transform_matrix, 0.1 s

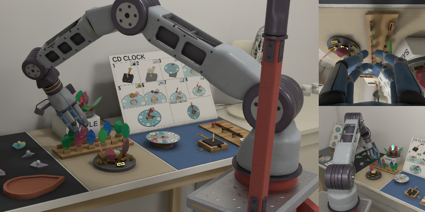R 912 15 921, -20 -47 -86, 94 -34 -4, 13, tips 18 -15 146, 18 14 146, -18 14 147, -18 -14 146. Base. Camera -248 1167 1516, 56 -77 -30, -80 -60 4
matrix: 0.271 0.941 -0.201 0.912 0.819 -0.335 -0.465 0.015 -0.505 -0.038 -0.862 0.921; gripper: 0.013; thumb: 0.018 -0.015 0.146; index: 0.018 0.014 0.146; middle: -0.018 0.014 0.147; ring: -0.018 -0.014 0.146
base: 0.000 0.000 0.000

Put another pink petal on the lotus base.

matrix: 0.267 0.945 -0.191 0.911 0.825 -0.327 -0.462 0.014 -0.499 -0.034 -0.866 0.920; index: 0.018 0.015 0.147; ring: -0.018 -0.015 0.146
